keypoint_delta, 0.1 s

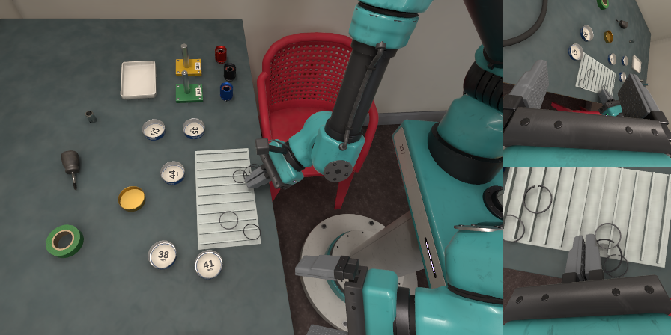R 55 607 311, -71 66 -24, -40 -11 91, 2. L 117 430 42, -83 51 21, -18 -60 78, 94. Camera 631, 7 87 49, 100 -8 0

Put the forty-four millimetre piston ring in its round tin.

R500500500502500496498499504
